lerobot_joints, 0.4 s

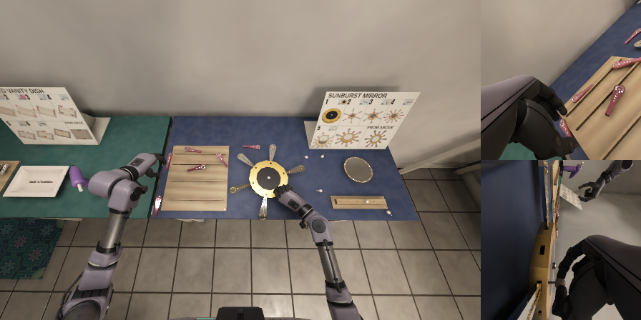R joints -24 13 115 76 -34 -125, 418 -202 33, 86 0 -51, 15 95 26, 1, tips 14 35 108, 22 56 109, 5 45 63, -12 43 56, -28 40 51. L joints -6 33 121 33 -65 2, 472 351 135, 14 -3 -99, -96 26 -14, 34, tips 15 -22 125, 23 -72 125, 5 -71 125, -11 -40 66, -27 -38 59. Torso joints 634. Base. Head 0 66. Camera 220 0 786, 41 0 -91, 0 -100 0
{"right_j1.pos": -24.2, "right_j2.pos": 13.5, "right_j3.pos": 115.1, "right_j4.pos": 75.5, "right_j5.pos": -33.8, "right_j6.pos": -125.0, "right_grip.pos": 1, "right_thumb_x.pos": 14.4, "right_thumb_y.pos": 34.7, "right_thumb_z.pos": 107.7, "right_index_x.pos": 21.7, "right_index_y.pos": 55.7, "right_index_z.pos": 109.2, "right_middle_x.pos": 5.0, "right_middle_y.pos": 44.9, "right_middle_z.pos": 62.7, "right_ring_x.pos": -11.8, "right_ring_y.pos": 42.7, "right_ring_z.pos": 55.8, "right_little_x.pos": -27.7, "right_little_y.pos": 40.1, "right_little_z.pos": 51.1, "left_j1.pos": -6.0, "left_j2.pos": 33.3, "left_j3.pos": 121.0, "left_j4.pos": 33.5, "left_j5.pos": -64.5, "left_j6.pos": 2.4, "left_grip.pos": 36, "left_thumb_x.pos": 15.0, "left_thumb_y.pos": -22.2, "left_thumb_z.pos": 124.6, "left_index_x.pos": 22.7, "left_index_y.pos": -71.8, "left_index_z.pos": 125.5, "left_middle_x.pos": 5.0, "left_middle_y.pos": -71.5, "left_middle_z.pos": 125.2, "left_ring_x.pos": -11.3, "left_ring_y.pos": -39.7, "left_ring_z.pos": 65.8, "left_little_x.pos": -27.1, "left_little_y.pos": -37.7, "left_little_z.pos": 59.0, "t1.pos": 634.1, "forward.pos": 0.0, "left.pos": 0.0, "turn_left.pos": 0.0, "pan.pos": 0.1, "tilt.pos": 65.9}

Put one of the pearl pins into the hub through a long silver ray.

{"right_j1.pos": -24.2, "right_j2.pos": 14.0, "right_j3.pos": 114.0, "right_j4.pos": 78.2, "right_j5.pos": -33.5, "right_j6.pos": -126.3, "right_grip.pos": 0, "right_thumb_x.pos": 21.5, "right_thumb_y.pos": 56.5, "right_thumb_z.pos": 95.6, "right_index_x.pos": 20.7, "right_index_y.pos": 34.8, "right_index_z.pos": 93.1, "right_middle_x.pos": 5.0, "right_middle_y.pos": 44.6, "right_middle_z.pos": 63.3, "right_ring_x.pos": -11.6, "right_ring_y.pos": 42.7, "right_ring_z.pos": 55.7, "right_little_x.pos": -27.5, "right_little_y.pos": 40.1, "right_little_z.pos": 51.0, "left_j1.pos": -6.1, "left_j2.pos": 33.5, "left_j3.pos": 121.0, "left_j4.pos": 33.5, "left_j5.pos": -64.5, "left_j6.pos": 2.5, "left_grip.pos": 36, "left_thumb_x.pos": 15.1, "left_thumb_y.pos": -21.7, "left_thumb_z.pos": 124.7, "left_index_x.pos": 23.1, "left_index_y.pos": -71.8, "left_index_z.pos": 125.5, "left_middle_x.pos": 5.0, "left_middle_y.pos": -71.5, "left_middle_z.pos": 125.1, "left_ring_x.pos": -11.4, "left_ring_y.pos": -39.7, "left_ring_z.pos": 65.8, "left_little_x.pos": -27.4, "left_little_y.pos": -38.0, "left_little_z.pos": 58.4, "t1.pos": 634.0, "forward.pos": 0.0, "left.pos": 0.0, "turn_left.pos": 0.0, "pan.pos": 0.0, "tilt.pos": 65.9}
